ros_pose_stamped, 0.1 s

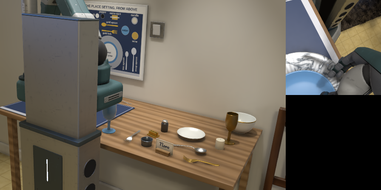R 232 365 84, 55 21 -81, -76 -28 -59, 39, tips 15 24 124, 21 70 125, 4 85 125. Base. Camera -804 -706 583, 84 46 -29, 50 -87 6
pose: {position: {x: 0.2323, y: 0.3654, z: 0.0836}, orientation: {x: -0.780, y: 0.543, z: -0.176, w: 0.257}}
gripper: {position: 0.0390}
thumb: {thumb_x: 0.0149, thumb_y: 0.0238, thumb_z: 0.1240}
index: {index_x: 0.0208, index_y: 0.0702, index_z: 0.1253}
middle: {middle_x: 0.0037, middle_y: 0.0854, middle_z: 0.1253}
base: {forward: 0.0000, left: 0.0000, turn_left: 0.000}

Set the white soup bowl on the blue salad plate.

pose: {position: {x: 0.2507, y: 0.3467, z: 0.1392}, orientation: {x: -0.769, y: 0.560, z: -0.183, w: 0.249}}
gripper: {position: 0.0327}
thumb: {thumb_x: 0.0148, thumb_y: 0.0239, thumb_z: 0.1240}
index: {index_x: 0.0208, index_y: 0.0701, index_z: 0.1252}
middle: {middle_x: 0.0037, middle_y: 0.0715, middle_z: 0.1253}
